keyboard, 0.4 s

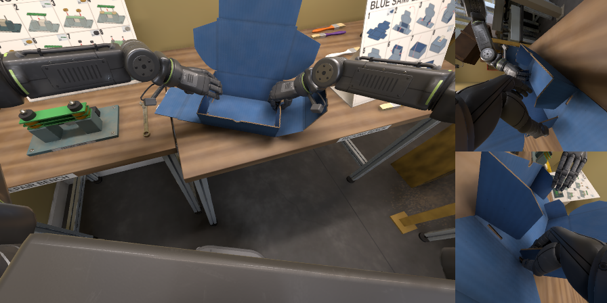R 166 447 460, 7 97 25, -97 0 26, 0, tips 13 30 104, 17 40 104, 4 41 103, -10 42 101, -23 50 91. L -69 373 442, 14 80 59, -98 1 22, 69, tips 13 1 104, 18 -80 105, 4 -80 105, -10 -81 102, -23 -79 90. Base. Head 6 57. Camera 466, 0 84 54, 100 0 0

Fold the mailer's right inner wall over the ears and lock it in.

R> thumb -1 -1 1 index 0 -1 0 L> d6 f38 w23 x28 thumb 0 -10 0 index 0 11 0 middle 0 12 0 ring 0 13 0 little 0 10 1
